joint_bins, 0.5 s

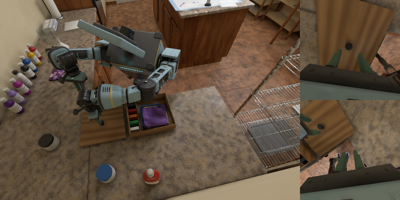R joints 143 49 -79 115 108 -105 60, 441 -221 1094, 16 0 -99, 16 -99 2, 22. L joints 136 -4 -93 61 105 -94 5, 545 -68 996, -1 0 -100, -87 -49 0, 50. Torso joints 359. Base. Camera 825 398 1763, -53 -23 -82, -32 95 -5

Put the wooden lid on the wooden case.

128 128 128 128 128 128 128 51 125 127 127 127 126 130 128 115 128 128 128 128
